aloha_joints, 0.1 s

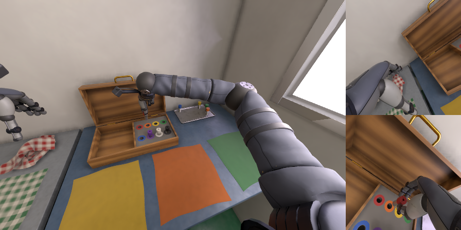R joints 98 26 -88 92 62 -80 69, 624 -60 136, 2 1 -100, 100 -1 2, 16, tips 14 31 124, 23 62 125, 6 62 125, -10 43 56, -22 42 51. L joints 127 62 -100 109 87 -81 48, 520 279 255, 0 0 -100, -100 0 0, 96, tips 15 12 123, 21 -106 124, 4 -106 125, -13 -107 122, -28 -104 102. Torso joints 554. Base. Head -20 37. Camera 132 -30 479, 75 -27 -61, -34 -94 0
[2.220, 1.082, -1.737, 1.911, 1.517, -1.417, 0.832, 1.00, 0.015, 0.012, 0.123, 0.021, -0.106, 0.124, 0.004, -0.106, 0.125, -0.013, -0.107, 0.122, -0.028, -0.104, 0.102, 1.712, 0.450, -1.537, 1.599, 1.089, -1.392, 1.203, 0.17, 0.014, 0.031, 0.124, 0.023, 0.062, 0.125, 0.006, 0.062, 0.125, -0.010, 0.043, 0.056, -0.022, 0.042, 0.051, 0.554, 0.000, 0.000, 0.000, -0.350, 0.650]

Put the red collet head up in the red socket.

[2.222, 1.080, -1.736, 1.910, 1.518, -1.419, 0.832, 1.00, 0.015, 0.012, 0.123, 0.021, -0.106, 0.124, 0.004, -0.106, 0.125, -0.013, -0.107, 0.122, -0.028, -0.104, 0.102, 1.701, 0.374, -1.543, 1.562, 1.061, -1.394, 1.248, 0.01, 0.015, 0.040, 0.121, 0.023, 0.058, 0.124, 0.006, 0.059, 0.124, -0.010, 0.043, 0.056, -0.021, 0.042, 0.051, 0.554, 0.000, 0.000, 0.000, -0.350, 0.651]
